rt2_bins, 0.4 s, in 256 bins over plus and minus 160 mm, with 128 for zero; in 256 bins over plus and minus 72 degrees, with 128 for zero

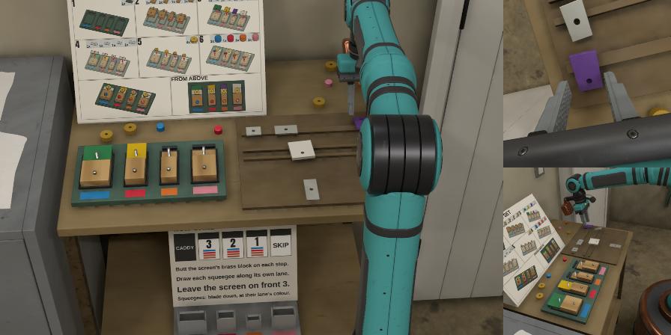R 636 -251 48, -24 7 -97, 32 95 -1, 40. Camera -591 485 1211, 68 -26 -69, -37 -93 -1

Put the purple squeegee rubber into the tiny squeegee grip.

0 128 129 126 128 128 128 163
